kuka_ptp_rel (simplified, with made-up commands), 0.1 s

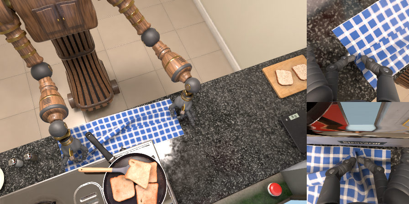R joints 26 -9 77 -3 -74 86, 710 -139 37, 49 11 -86, 12 -99 -5, 1, tips 0 -13 145, 23 100 131, 0 6 147, -23 96 135. L joints 34 26 59 45 -84 36, 670 405 32, 27 -34 -90, -67 -74 8, 13, tips 0 17 144, 23 -102 129, 0 -14 146, -23 -102 130. Torso joints 828. Camera 976 56 1257, -32 20 -93, 37 93 7

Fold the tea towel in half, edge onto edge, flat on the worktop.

R: PTP_REL {A1 0.23, A2 0.16, A3 -0.48, A4 0.13, A5 0.17, A6 0.09}
R: GRIP(0.0)
L: PTP_REL {A1 0.39, A2 -0.31, A3 -1.21, A4 -0.28, A5 0.36, A6 -0.57}
L: GRIP(4.6)
L: SET_thumb({thumb_x 0.0, thumb_y -4.9, thumb_z -1.7})
L: SET_index({index_x 0.0, index_y 3.6, index_z 2.5})
L: SET_middle({middle_x 0.0, middle_y 5.9, middle_z -2.9})
L: SET_ring({ring_x 0.0, ring_y 3.9, ring_z 1.8})
